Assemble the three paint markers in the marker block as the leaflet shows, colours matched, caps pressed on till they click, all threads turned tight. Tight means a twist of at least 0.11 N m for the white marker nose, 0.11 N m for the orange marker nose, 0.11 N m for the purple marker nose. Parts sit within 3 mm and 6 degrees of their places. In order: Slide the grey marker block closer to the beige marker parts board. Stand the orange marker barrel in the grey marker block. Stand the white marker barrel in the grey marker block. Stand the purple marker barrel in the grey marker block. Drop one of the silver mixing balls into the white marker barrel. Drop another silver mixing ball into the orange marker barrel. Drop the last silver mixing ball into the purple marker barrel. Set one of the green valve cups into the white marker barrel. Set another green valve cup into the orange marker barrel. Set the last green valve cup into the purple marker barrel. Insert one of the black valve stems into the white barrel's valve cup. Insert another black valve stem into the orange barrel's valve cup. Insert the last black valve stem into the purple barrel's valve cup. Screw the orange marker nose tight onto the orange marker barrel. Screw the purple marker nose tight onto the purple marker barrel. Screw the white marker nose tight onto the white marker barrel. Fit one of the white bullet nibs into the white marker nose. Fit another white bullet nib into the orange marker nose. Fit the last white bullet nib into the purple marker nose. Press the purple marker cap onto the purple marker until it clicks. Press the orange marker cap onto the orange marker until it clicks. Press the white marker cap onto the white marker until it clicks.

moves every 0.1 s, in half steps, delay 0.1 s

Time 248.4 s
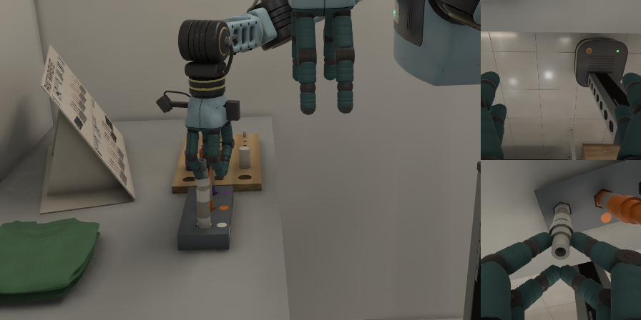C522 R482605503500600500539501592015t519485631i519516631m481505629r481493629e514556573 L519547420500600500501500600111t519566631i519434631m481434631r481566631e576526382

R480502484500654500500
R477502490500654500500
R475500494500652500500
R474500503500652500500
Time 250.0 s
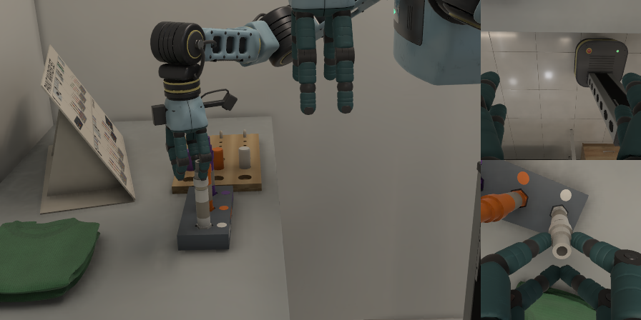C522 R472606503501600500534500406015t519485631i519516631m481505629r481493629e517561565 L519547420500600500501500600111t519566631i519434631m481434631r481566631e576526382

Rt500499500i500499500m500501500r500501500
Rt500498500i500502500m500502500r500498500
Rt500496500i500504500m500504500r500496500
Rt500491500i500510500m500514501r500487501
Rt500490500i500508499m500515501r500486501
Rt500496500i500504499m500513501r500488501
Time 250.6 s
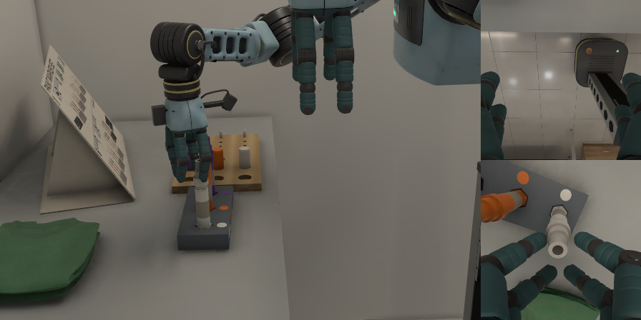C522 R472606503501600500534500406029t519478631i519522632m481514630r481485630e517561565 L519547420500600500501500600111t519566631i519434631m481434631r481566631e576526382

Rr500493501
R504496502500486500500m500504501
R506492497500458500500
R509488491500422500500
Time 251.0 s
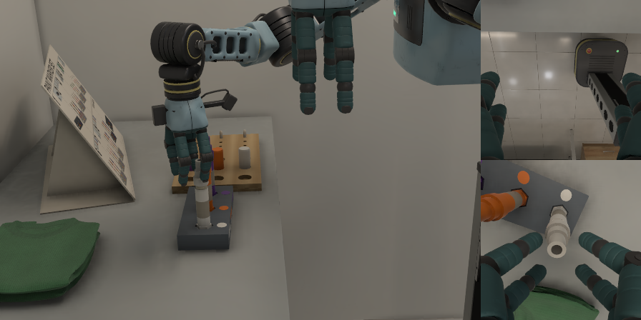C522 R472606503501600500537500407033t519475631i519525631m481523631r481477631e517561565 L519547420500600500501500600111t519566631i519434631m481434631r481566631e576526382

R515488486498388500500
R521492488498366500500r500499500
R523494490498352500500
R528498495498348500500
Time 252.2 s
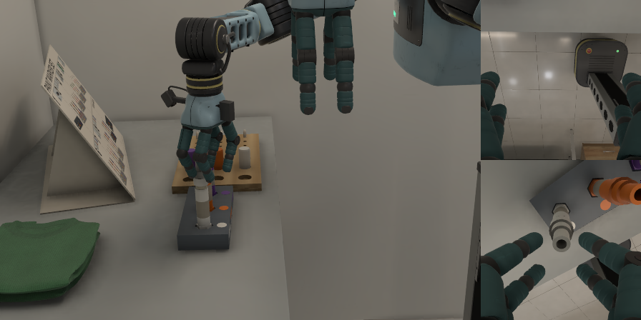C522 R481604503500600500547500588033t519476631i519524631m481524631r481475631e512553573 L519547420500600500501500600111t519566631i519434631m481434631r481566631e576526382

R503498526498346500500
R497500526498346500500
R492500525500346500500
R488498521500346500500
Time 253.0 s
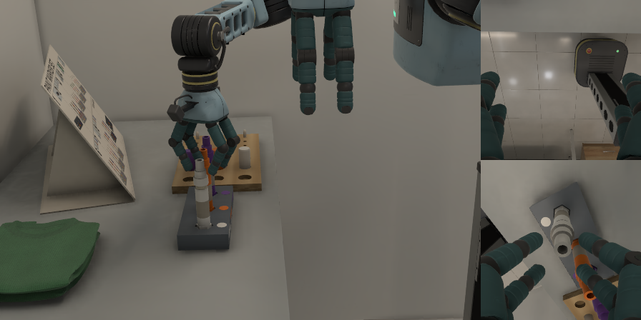C522 R478605510500600500407500536033t519476631i519524631m481524631r481475631e511546579 L519547420500600500501500600111t519566631i519434631m481434631r481566631e576526382

R482524502500374500500
R486520501500406500500
R492512501498442500500
hold
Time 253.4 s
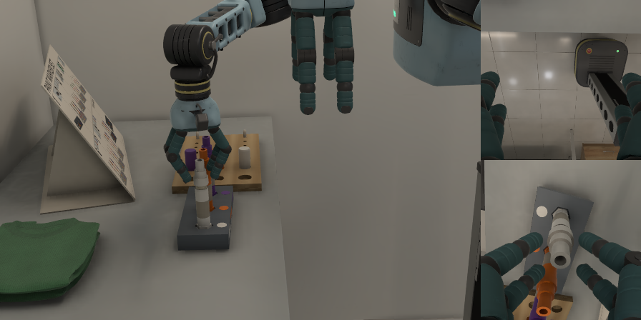C522 R475608510500600500404500472033t519476631i519524631m481524631r481475631e510545578 L519547420500600500501500600111t519566631i519434631m481434631r481566631e576526382

hold
R502500502500498500500
hold
hold
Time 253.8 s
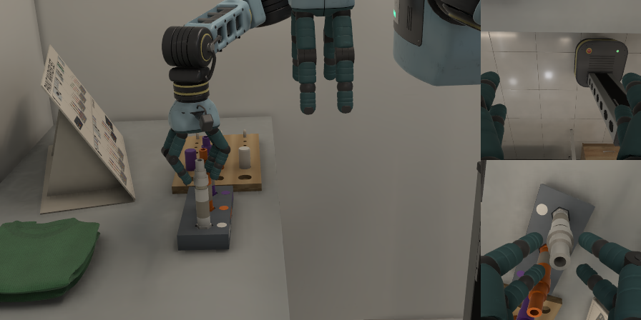C522 R475609510500600500406500465033t519476631i519524631m481524631r481475631e510545578 L519547420500600500501500600111t519566631i519434631m481434631r481566631e576526382

Rt500506500i500495500m500494500r500506500
Rt500512500i500489500m500489500r500512500
Ri500489500
Rt500505498i500491498m500490497r500509497
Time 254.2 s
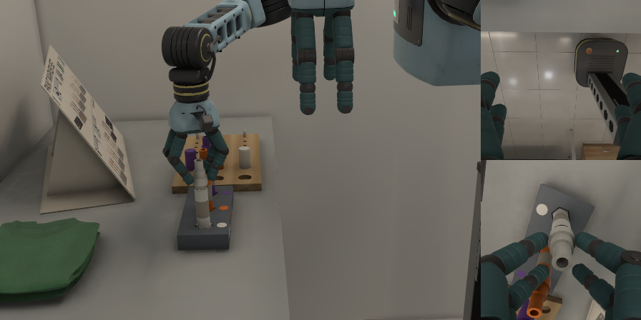C522 R475609510500600500406500465022t519482631i519520631m481518631r481482631e510545577 L519547420500600500501500600111t519566631i519434631m481434631r481566631e576526382

Rt500512494i500478490m500480490r500518491
Rt500521488i500465480m500471481r500528482
R502498504500504500500t500522488i500465479m500475483r500525484
R507498505500528500500t500524488i500464479m500477485r500523485
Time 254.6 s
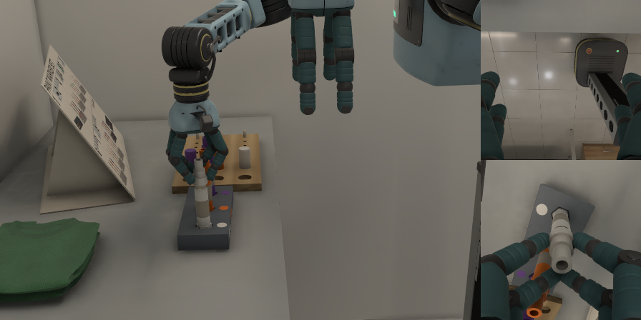C522 R475609510500600500406500465018t519484630i519518631m481504626r481494626e510545577 L519547420500600500501500600111t519566631i519434631m481434631r481566631e576526382

R511498507500560500500t500523489m500478486r500523486
R519500506500598500500
R524500504500626500500
R526500499500644500500
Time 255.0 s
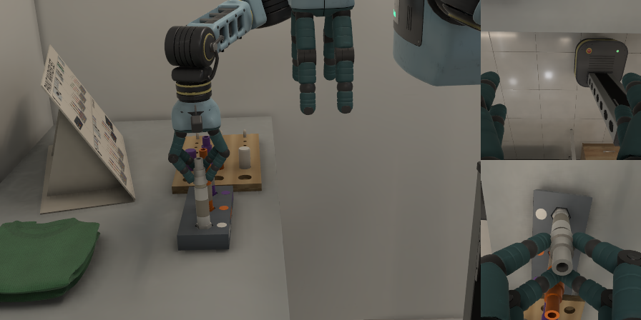C522 R476609510500600500400500498017t519484629i519517630m481505626r481495626e510546578 L519547420500600500501500600111t519566631i519434631m481434631r481566631e576526382

R526500495500652500500
R523500488500656500500
R521500484500658500500e509530485
R516498480500658500500
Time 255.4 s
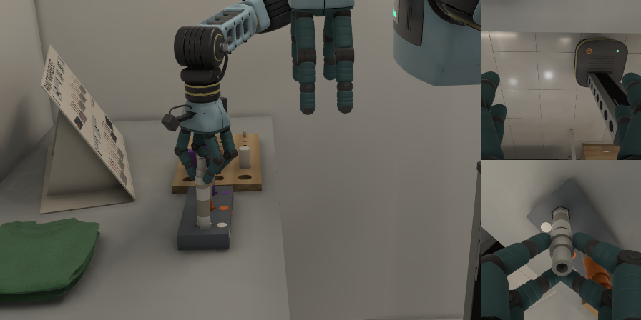C522 R480609509500600500430500572017t519484629i519517630m481505626r481495627e511548579 L519547420500600500501500600111t519566631i519434631m481434631r481566631e576526382

R512500477500658500500
R508500475500658500500
R502500476500656500500
R496500478500656500500
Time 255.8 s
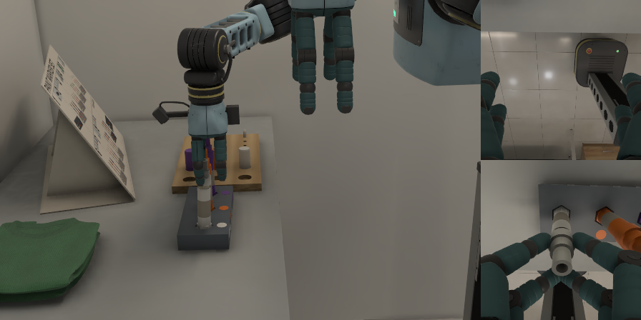C522 R481609505500600500509500600017t519484629i519517630m481505626r481495627e513553576 L519547420500600500501500600111t519566631i519434631m481434631r481566631e576526382

R490498479500656500500
R486500481500658500500
R481500486500658500500e511522467
R479500490500658502500e511522469
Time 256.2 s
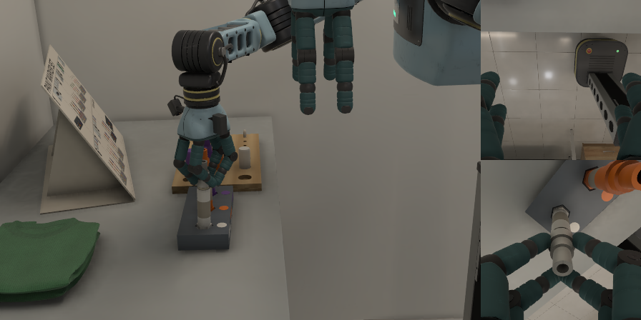C522 R480609502501600500581499559017t519484629i519517630m481505626r481495627e514556571 L519547420500600500501500600111t519566631i519434631m481434631r481566631e576526382

R478500496500656502500e511522473
R478500502500656502500
R477500508500656500500t500522490i500464478
R479500514500656500500
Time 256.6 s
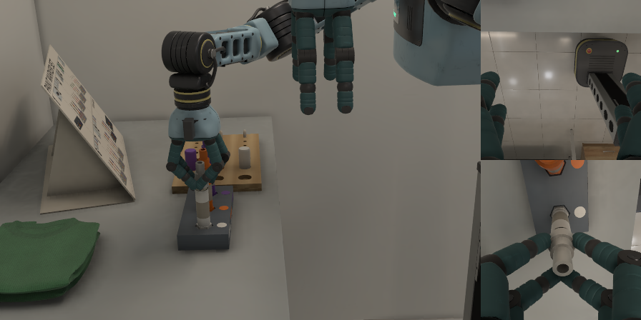C522 R476609501500600500597500477017t519484629i519517630m481505626r481495627e515559567 L519547420500600500501500600111t519566631i519434631m481434631r481566631e576526382

R482498518500654500500
R488498519500638500500
R494498519500616500500
R497498512502576502500
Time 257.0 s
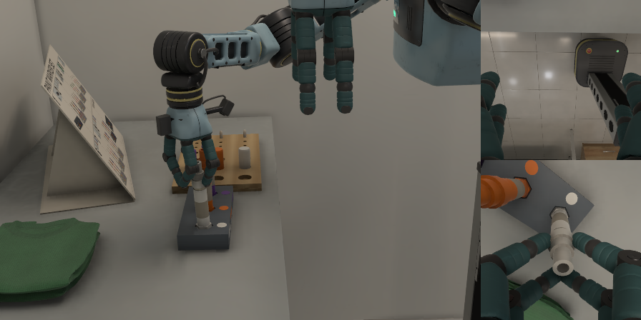C522 R473609503501600500551499414017t519484629i519517630m481505626r481495627e517562565 L519547420500600500501500600111t519566631i519434631m481434631r481566631e576526382

R501500508
R502500504500516500500
hold
hold
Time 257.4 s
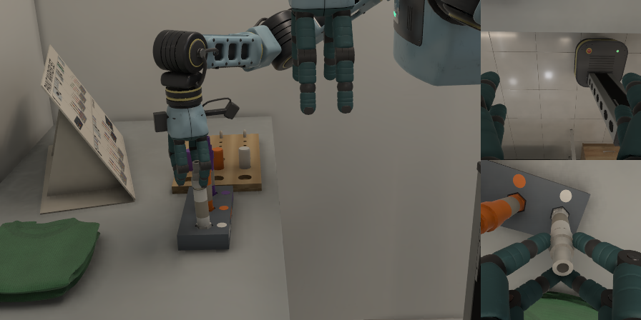C522 R472609504500600500527500404017t519484629i519517630m481505626r481495627e518563565 L519547420500600500501500600111t519566631i519434631m481434631r481566631e576526382

R502498502500500500500
Rt500512496i500480491m500488493r500512493
Rt500499500i500499500m500501500r500501500
Rt500498500i500502500m500502500r500498500
Rt500496500i500504500m500504500r500496500
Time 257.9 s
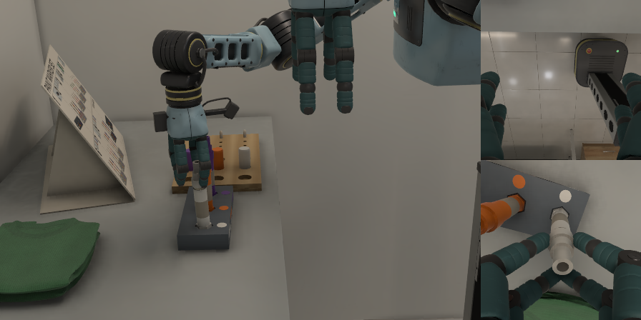C522 R472609504500600500527500404020t519482630i519519631m481506627r481494627e518563565 L519547420500600500501500600111t519566631i519434631m481434631r481566631e576526382

Rt500494500i500506500m500510502r500489502
Rt500493501i500506500m500513503r500487503
Rt500497501i500503500m500513503r500488503
Rm500509502r500491502
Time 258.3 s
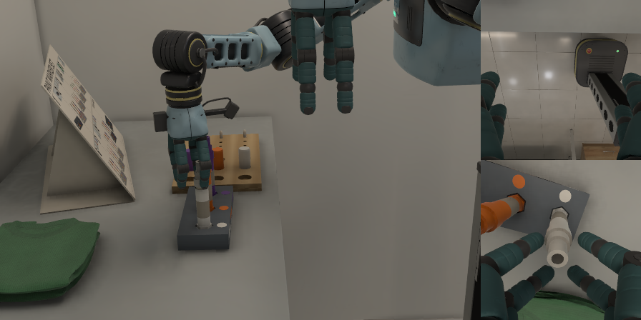C522 R472609504500600500527500404033t519476630i519525631m481516629r481483629e518563565 L519547420500600500501500600111t519566631i519434631m481434631r481566631e576526382

R502492500500484500500
R504478496500458500500m500503501
R509470491500422500500m500502501r500498501e490482497
R513468489500388500500t500499500e488478499
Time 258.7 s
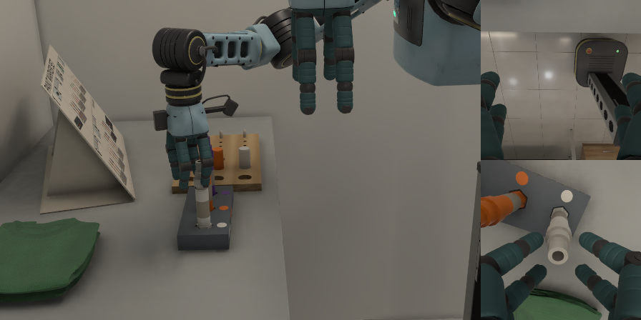C522 R472608504500600500538500408033t519476631i519525631m481523631r481477630e517563565 L519547420500600500501500600111t519566631i519434631m481434631r481566631e576526382

R519476488498364500500
R521486488498350500500
R525494491498346500500
R526498497500344500500
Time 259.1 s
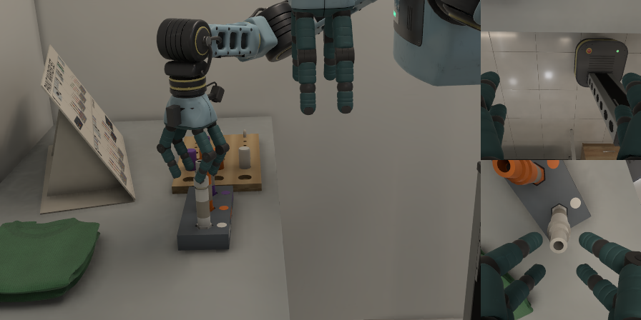C522 R475604501500600500590500456034t519475631i519525631m481524631r481476631e515559566 L519547420500600500501500600111t519566631i519434631m481434631r481566631e576526382

R526498503500344500500
R527498507500344500500
R523498514500344500500
R522500518500344500500e495486527
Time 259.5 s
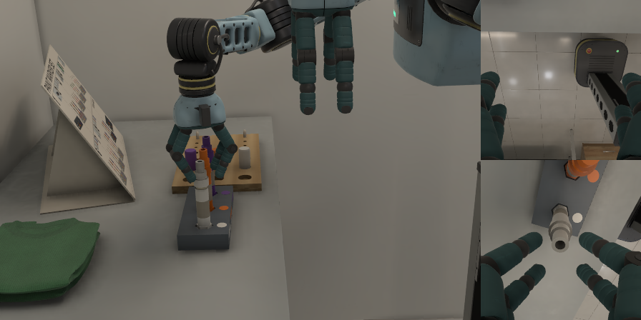C522 R479604501500600500592500539034t519475631i519525631m481524631r481476631e513556569 L519547420500600500501500600111t519566631i519434631m481434631r481566631e576526382

R516500523500344500500
R515500525500344498500
R509498525500346498500
R505498526500346500500
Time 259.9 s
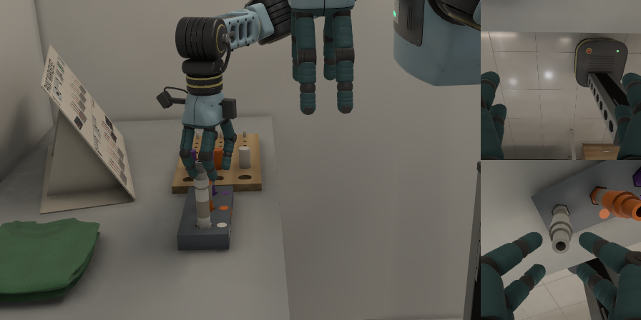C522 R481604504500600500531500595034t519475631i519525631m481524631r481476631e513553574 L519547420500600500501500600111t519566631i519434631m481434631r481566631e576526382

R499498526500344500500
R492498525498344500500
R488498523500344498500
R484498520500344498500
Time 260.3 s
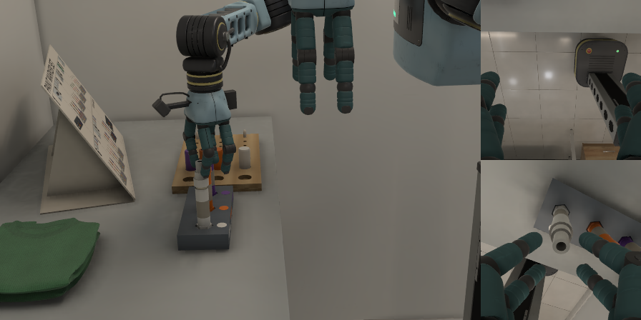C522 R481604508500600500449500586034t519475631i519525631m481524631r481476631e511549578 L519547420500600500501500600111t519566631i519434631m481434631r481566631e576526382

R481506516500344500500
R479516510498344500500
R480524506498354500500e499500494
R482528502498372500500
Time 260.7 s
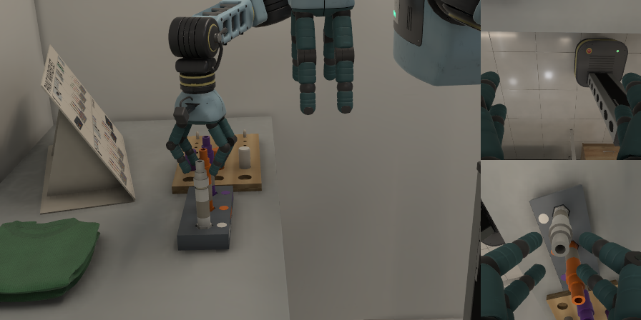C522 R477605510500600500402500519034t519475631i519525631m481524631r481476631e511545579 L519547420500600500501500600111t519566631i519434631m481434631r481566631e576526382

R488524501500404500500
R492516501
R496506502500474502500
hold
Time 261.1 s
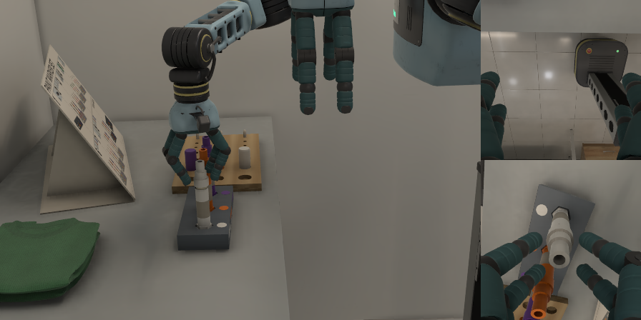C522 R475609510501600500405501469034t519475631i519525631m481524631r481476631e510546578 L519547420500600500501500600111t519566631i519434631m481434631r481566631e576526382

hold
hold
Rt500506500i500495500m500494500r500506500
Rt500512500i500488500m500489500r500512500
R504498502
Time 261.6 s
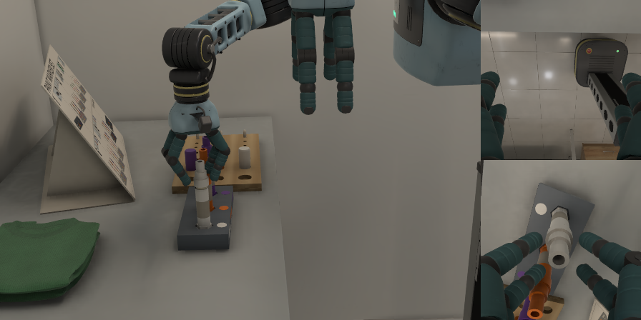C522 R475609510500600500406500467032t519476631i519524631m481523631r481477631e510546578 L519547420500600500501500600111t519566631i519434631m481434631r481566631e576526382

Rt500505498i500491497m500491497r500510497
Rt500513493i500477489m500481490r500519490
Rt499521489i500465480m500471482r500528482
R502500502500504500500t499523488i500465480m500474483r500525483
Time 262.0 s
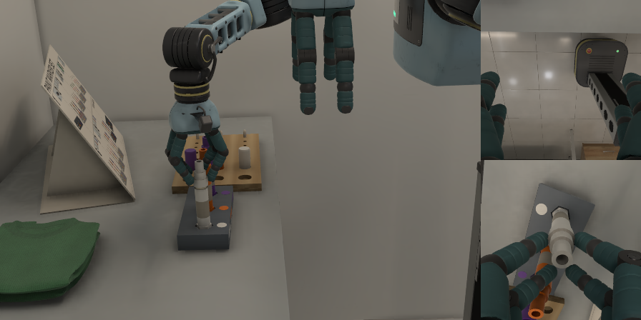C522 R475609510500600500406500467021t519482631i519519631m481510628r481491629e510546578 L519547420500600500501500600111t519566631i519434631m481434631r481566631e576526382

R506500503500528500500t500525488i500464479r500523485
R513500505500560500500t500524489m500478486r500522486
R521498506500598500500
R524498504500628500500
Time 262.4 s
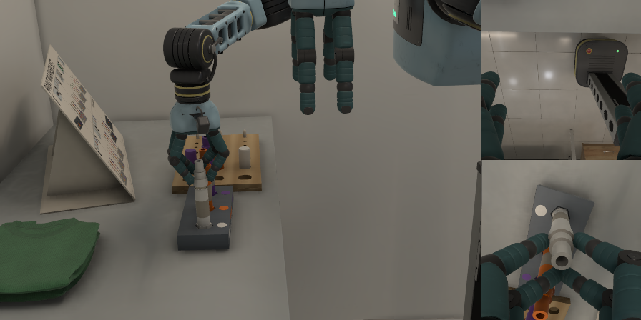C522 R475609510500600500402500478019t518483630i519518631m481505626r481495626e511546578 L519547420500600500501500600111t519566631i519434631m481434631r481566631e576526382

R526498499500646500500
R527500493500654500500
R525500487500658500500
R522500482500658500500
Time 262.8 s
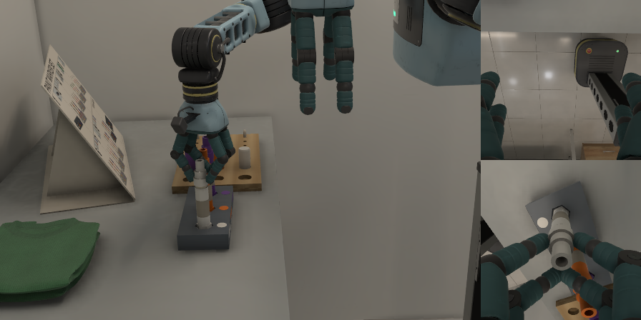C522 R479609510500600500413500549019t518483630i519518631m481505626r481495626e512549579 L519547420500600500501500600111t519566631i519434631m481434631r481566631e576526382

R516500478500660500500e510530479
R512500477500658500500
R506500475498658500500
R500500476500658500500
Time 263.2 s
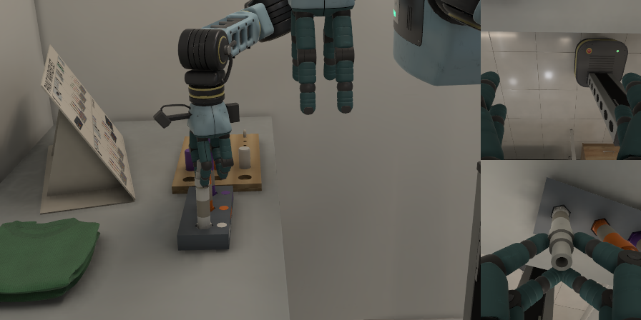C522 R482609507500600500481500598019t518483630i519518631m481505626r481495626e513553577 L519547420500600500501500600111t519566631i519434631m481434631r481566631e576526382

R494500477500660500500
R490500477500660500500
R484498481500658502500
R481498486500658502500e511522467
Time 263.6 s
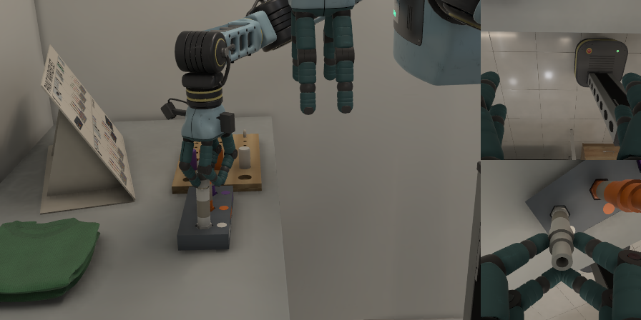C522 R481610503501600500562499578019t518483630i519518631m481505626r481495626e514556572 L519547420500600500501500600111t519566631i519434631m481434631r481566631e576526382

R477498492500658502500e511522469
R476500496500658500500e511520471
R476500502500658500500e512518475
R477500508500658500500e512518479
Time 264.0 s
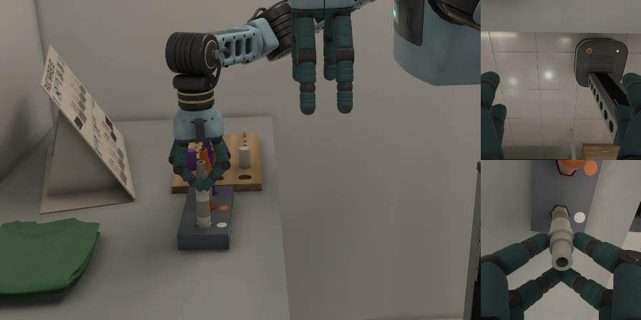C522 R477610501500600500600500503019t518483630i519518631m481505626r481495626e516560567 L519547420500600500501500600111t519566631i519434631m481434631r481566631e576526382

R479500516500658502500
R482500520502656502500i499464479
R488500521502640500500i499464479
R494500519500616500500i499464479e503506506
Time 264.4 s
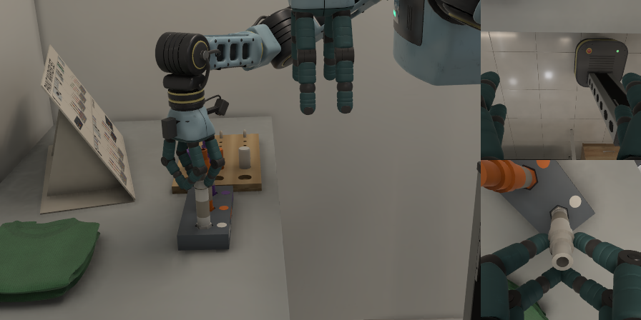C522 R473610502500600500568500426019t518483630i519518631m481505626r481495626e518563565 L519547420500600500501500600111t519566631i519434631m481434631r481566631e576526382

R497500514500576500500i498464479e499500508
Ri498464479
R503498506500516500500i498464479
Ri498464479
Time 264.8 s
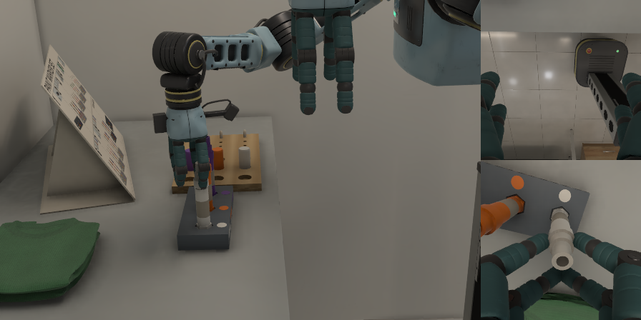C522 R472610504500600500523500403019t518483630i519518631m481505626r481495626e518564565 L519547420500600500501500600111t519566631i519434631m481434631r481566631e576526382

Ri498464479
Ri498464479
Ri498464479
Ri498464479
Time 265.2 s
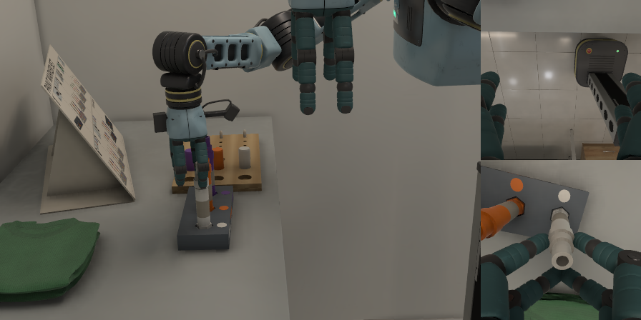C522 R472610505501600500521500402019t518483630i519518631m481505626r481495626e518564566 L519547420500600500501500600111t519566631i519434631m481434631r481566631e576526382

Ri498464479
Rt501518493i498471486m500483490r500517490
Rt500506498i499490496m500494497r500506497
Rt500499500i500501500m500501500r500499500
